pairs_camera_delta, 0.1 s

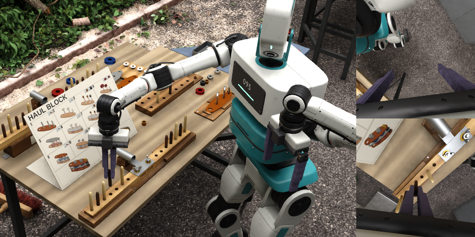R -233 189 1696, -5 90 44, 100 6 -1, 10. L 297 154 1454, -5 79 61, 40 57 -71, 128. Base. Camera 1319, 5 -79 -61

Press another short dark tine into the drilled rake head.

R: position x=+2 y=+21 z=-1 rotation rx=-0.6 ry=-0.2 rz=+0.3 grip=-10 | L: position x=+0 y=+0 z=+0 rotation rx=+0.1 ry=+0.0 rz=+0.0 | base forward=+0 left=+0 turn_left=+0.0
